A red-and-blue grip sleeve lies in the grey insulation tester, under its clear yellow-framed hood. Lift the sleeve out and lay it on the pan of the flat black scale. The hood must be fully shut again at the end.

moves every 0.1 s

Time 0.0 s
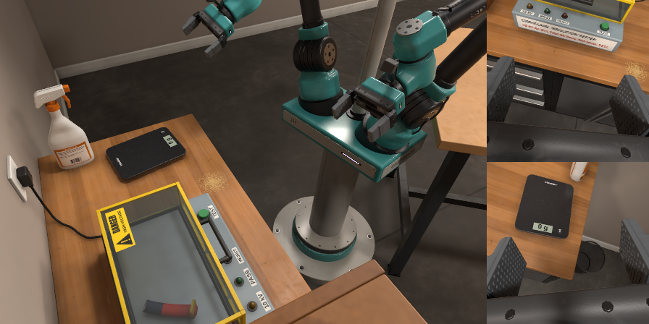C543 R463618503427549453433461563094 L558621408426542447443503582094

L500500500500500500460
L495502496499501499460
L487505490496503496460
L479508485493506494460
L474511481491508492460
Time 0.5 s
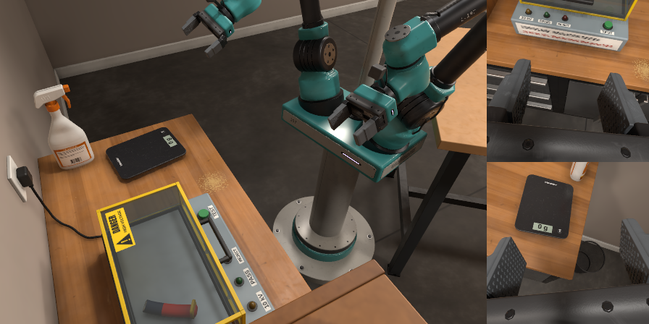C543 R463618503427549453433461564094 L552624403425543449450513585063

L472511479490509491467
L473511480489510491500
L475510482488511491500
L475510482488511491500
L478509484488510492500
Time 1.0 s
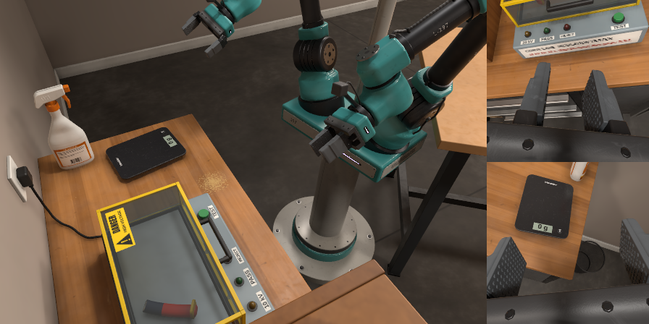C543 R463618503427549453433461564094 L538630392424547455471538588034

L478510485488510492500
L479509486488510492500
L479510486488510493500
L480510487488510493500
L479510487488511492500
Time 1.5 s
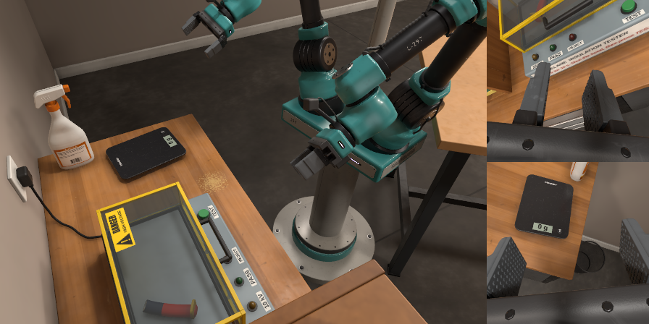C543 R463618503427549453433461564094 L526635384422548460495560580034

L479509487488511492500
L479509487488510493500
L479510488488510493500
L479511488488511493500
L478512487488511493500
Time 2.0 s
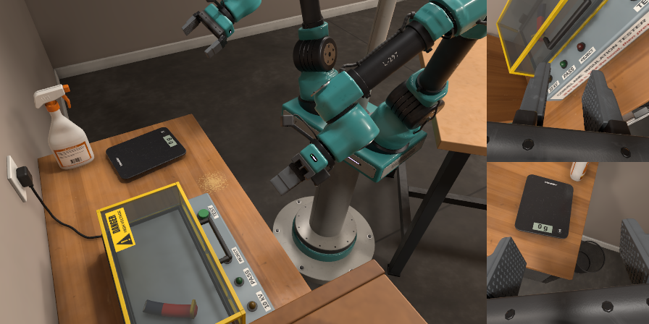C543 R463618503427549453433461564094 L515641377421551465520575563034

L477513487488511493500
L476513487488511494500
L475514487488511494500
L473516487488511493500
L471518486488510493500
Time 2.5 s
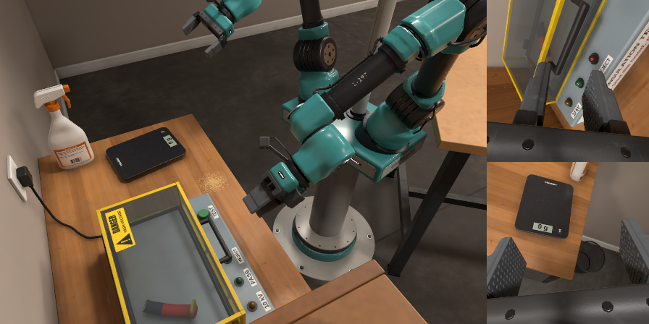C543 R463618503427549453433461564094 L501649370421554470542582539034

L472518487489509495500
L476516491492508496500
L485510495495505497500
L493505498
hold
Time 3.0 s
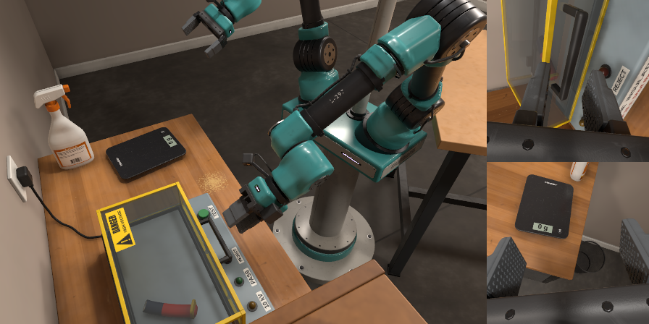C543 R463618503427549453433461564094 L492655366422556472550583526034

L500500500
hold
L497504497
L491510494
L485515492
L483515491
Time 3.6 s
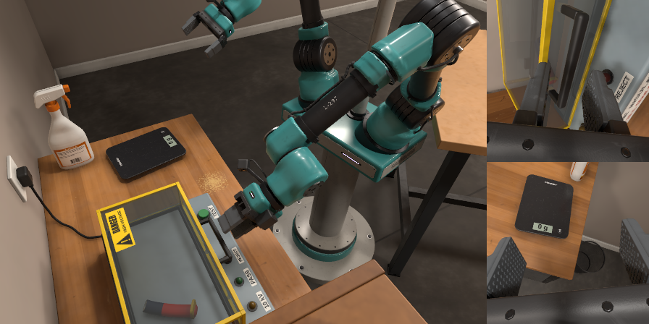C543 R463618503427549453433461564094 L489658364422556472550583526034

L484513493
L488509495
L493506497
L497503498
hold
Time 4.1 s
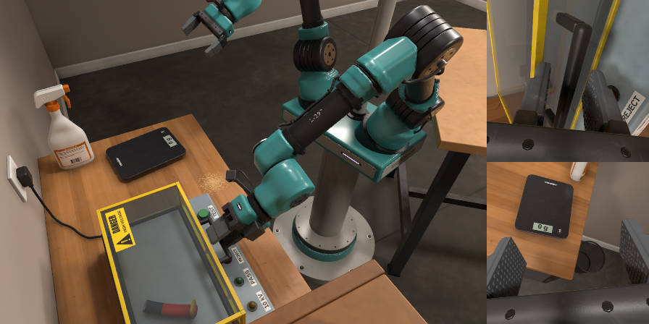C543 R463618503427549453433461564094 L483663362422556472550583526034

hold
L500500500499500501466
hold
L501500500500500500500
hold
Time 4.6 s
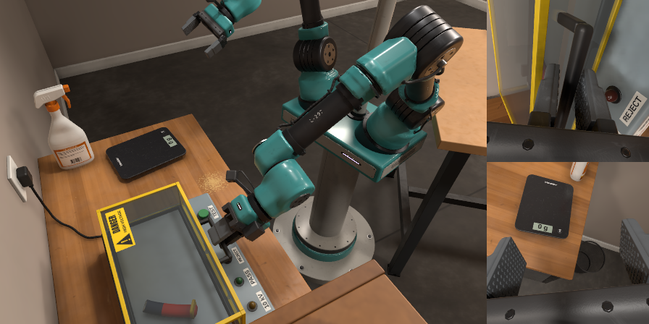C543 R463618503427549453433461564094 L483663362421555471549583525015

hold
L500499500
hold
L498493499
L496482498
L491468495500500502500
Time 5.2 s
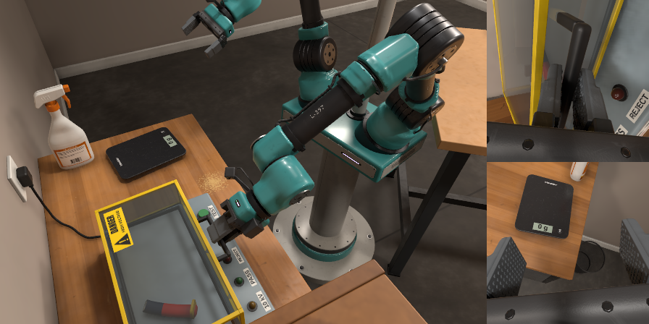C543 R463618503427549453433461564094 L482659361422556472550583525015

L485458493500500503500
L480454490500500503500
L475454487500500503500
L472457485
L469460484500500502500
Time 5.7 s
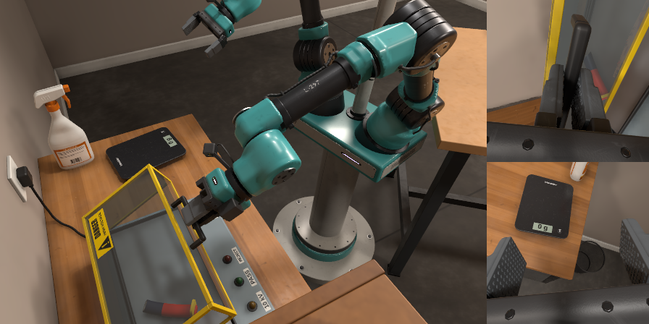C543 R463618503427549453433461564094 L470636355420553473548585524012

L465464482499499502500
L462468480499499503500
L460472479498499505500
L459477478496498507500
L461482479495497508500
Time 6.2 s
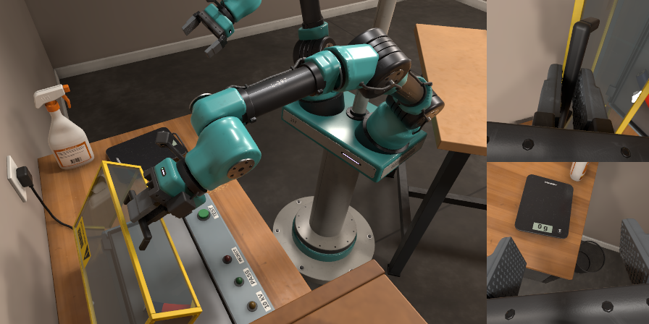C543 R463618503427549453433461564094 L450621345418548470543588522015

L465487480495497509500
L471491483495497509500
L480494488495497507500
L489497492497497505500
L496498495
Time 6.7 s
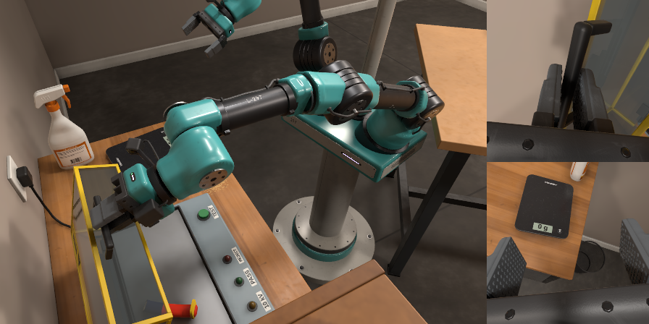C543 R463618503427549453433461564094 L439618339414537464533593517015

hold
hold
hold
L500500500500500500500
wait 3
L500500500
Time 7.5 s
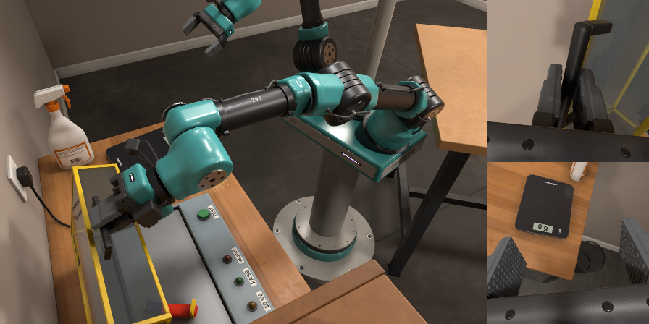C543 R463618503427549453433461563094 L439618339414537464533593517015

hold
hold
hold
L500500500500500500514
hold
hold
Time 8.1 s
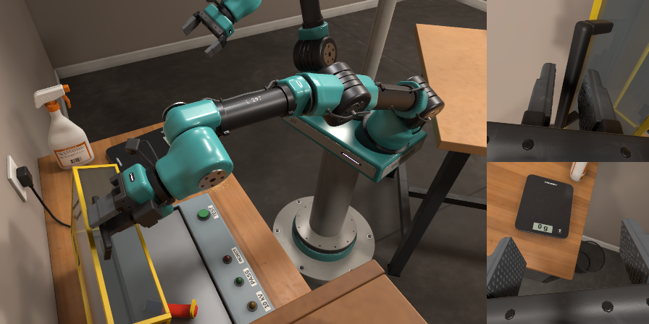C543 R463618503427549453433461564094 L439618339414537464533593517029

hold
L502500501500500501500
L510497504501500504500
L519494507503501506500
L525494509505500508500
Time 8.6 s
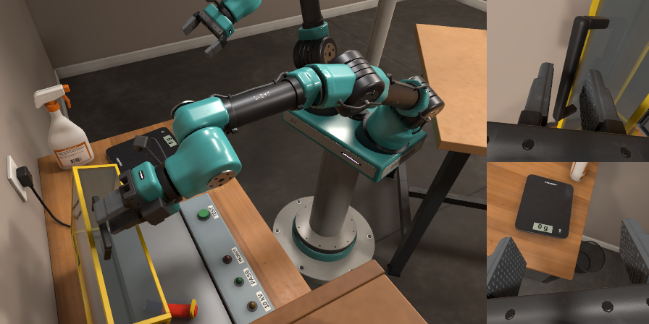C543 R463618503427549453433461563094 L441617340413533465529594518029

L528499510508497511500
L528503508511493512500
L524506506512490511500
L519508504512489509500
L517509503511489508500
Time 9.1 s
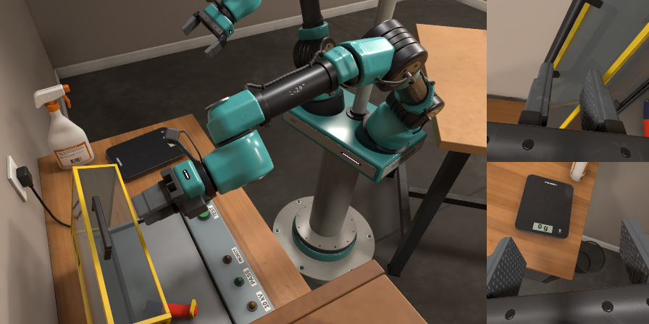C543 R463618503427549453433461563094 L455618344411522459507593535029

L516510502511488508500
L515511501512487508500
L514511500512486507500
L513513500512487506500
L512513500512487505500
